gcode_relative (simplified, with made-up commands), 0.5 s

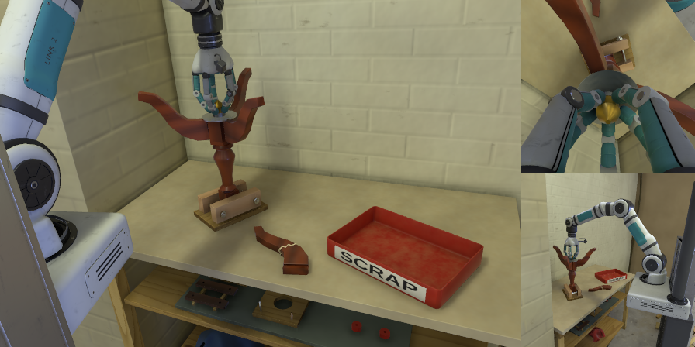R 658 -131 319, 0 0 -100, 44 90 0, 25, tips 0 -20 148, 20 -6 148, 12 17 148, -12 18 148, -21 -6 148. Base. Camera -384 -452 626, 89 19 -42, 17 -98 -8

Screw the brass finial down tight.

G91 G1 X0.1 Y0.1 Z-0.3 A0.0 B-0.2 C-48.1 S7.8
M100 (thumb) 0.0 14.6 -8.5
M100 (index) -17.1 5.7 -13.0
M100 (middle) -11.6 -16.3 -13.7
M100 (ring) 11.2 -16.7 -12.3
M100 (little) 20.6 6.3 -13.2
